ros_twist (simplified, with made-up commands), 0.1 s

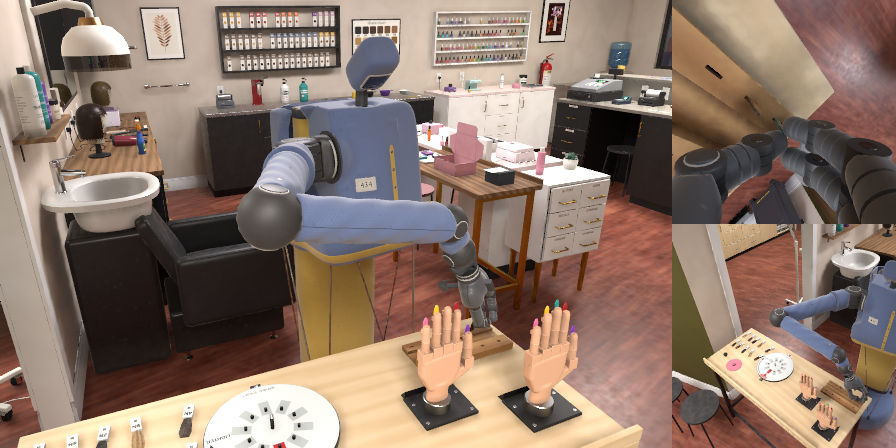R 563 64 46, -4 48 -88, -57 71 42, 0, tips 0 -8 177, 15 8 178, -15 8 178. Base. Camera 1357 -831 767, -81 45 -36, 50 87 -2

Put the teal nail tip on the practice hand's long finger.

twist: {linear: {x: 0.000, y: -0.001, z: 0.025}, angular: {x: 0.00, y: 0.00, z: 0.00}}
gripper: {position: 0.000}
thumb: {thumb_x: 0.000, thumb_y: 0.016, thumb_z: -0.005}
index: {index_x: 0.000, index_y: -0.018, index_z: -0.005}
middle: {middle_x: 0.000, middle_y: -0.010, middle_z: -0.001}
cmd_vel: {linear: {x: 0.000, y: 0.000}, angular: {z: 0.00}}
